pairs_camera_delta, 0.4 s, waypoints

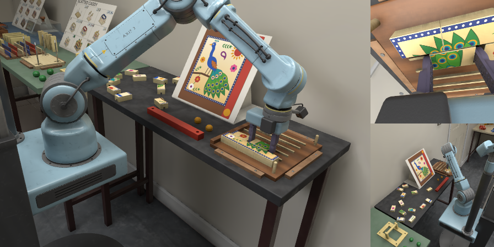R 223 63 810, -4 89 45, -68 -35 65, 55. Base. Camera 443, 4 -89 -45

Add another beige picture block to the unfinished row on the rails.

position x=-3 y=-1 z=+3 rotation rx=+0.0 ry=+0.0 rz=+0.1 grip=+15
